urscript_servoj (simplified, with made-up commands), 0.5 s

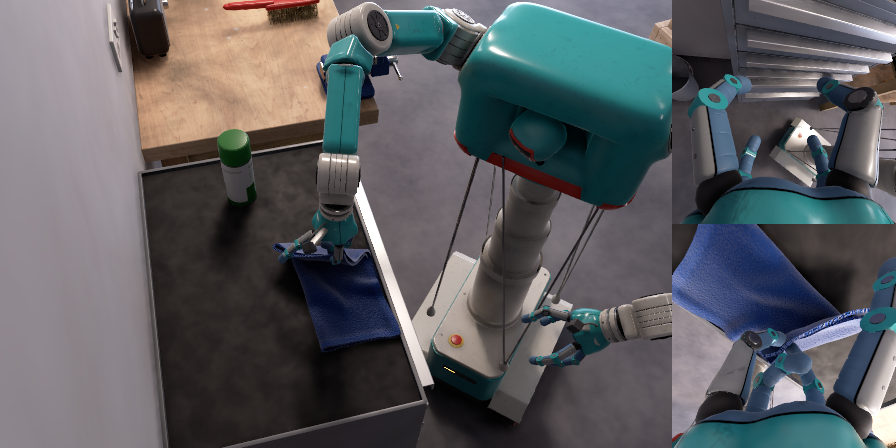R joints 118 44 -127 69 135 -65 164, 587 -244 1044, 9 1 -100, -71 -70 -7, 3, tips 0 -6 121, 97 0 107, 0 11 121, 18 0 80. L joints 63 66 -64 104 -73 41 -51, 507 163 970, 24 -70 -67, -10 -70 70, 91, tips 0 52 123, 52 0 123, 0 -52 123, -52 0 123. Torso joints 446. Camera 1237 147 2109, -53 -31 -79, -51 86 0
right: servoj([2.0603, 0.7722, -2.2116, 1.2010, 2.3483, -1.1374, 2.8555])
right: rq_move(248)
right: set_thumb([0.000, -0.006, 0.121])
right: set_index([0.097, 0.000, 0.107])
right: set_middle([0.000, 0.011, 0.121])
right: set_ring([0.018, 0.000, 0.080])
left: servoj([1.0948, 1.1522, -1.1189, 1.8148, -1.2675, 0.7098, -0.8911])
left: rq_move(71)
left: set_thumb([0.000, 0.052, 0.123])
left: set_index([0.052, 0.000, 0.123])
left: set_middle([0.000, -0.052, 0.123])
left: set_ring([-0.052, 0.000, 0.123])
set_torso([0.446])

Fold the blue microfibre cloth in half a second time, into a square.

right: servoj([1.9979, 0.5367, -2.1646, 0.9334, 2.3972, -1.1599, 2.8905])
right: rq_move(255)
right: set_thumb([0.000, -0.003, 0.119])
right: set_index([0.099, 0.000, 0.105])
right: set_middle([0.000, 0.002, 0.116])
left: set_ring([-0.051, 0.000, 0.123])
